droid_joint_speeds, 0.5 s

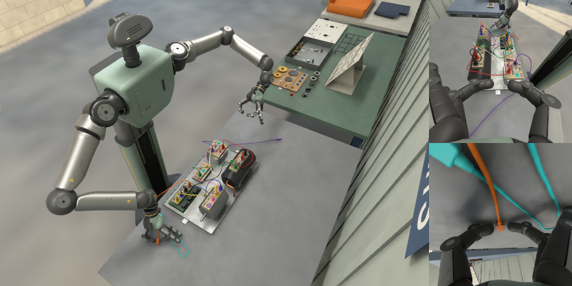R joints 33 68 -78 118 -49 -66 86, 377 -395 -2, 35 -36 -86, 81 58 8, 21, tips 0 -20 128, 23 103 129, 0 19 131, -23 102 129. L joints 67 82 -81 96 -63 55 105, 421 324 246, -7 -87 -49, -100 9 -2, 22, tips 0 21 129, 23 -102 129, 0 -19 130, -23 -98 133. Torso joints 821. Base. Camera 905 -640 1247, -38 54 -75, 84 55 -4

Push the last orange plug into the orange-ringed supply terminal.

[0.00, -0.01, 0.01, -0.01, -0.02, 0.02, 0.01, 0.90, 0.000, 0.008, -0.001, 0.000, 0.000, 0.000, 0.000, -0.009, -0.001, 0.000, 0.000, 0.000, 0.00, 0.00, 0.00, 0.00, 0.00, 0.00, 0.00, 0.83, 0.000, 0.000, 0.000, 0.000, 0.000, 0.000, 0.000, 0.000, 0.000, 0.000, 0.000, 0.000, 0.000, 0.000, 0.000, 0.000]
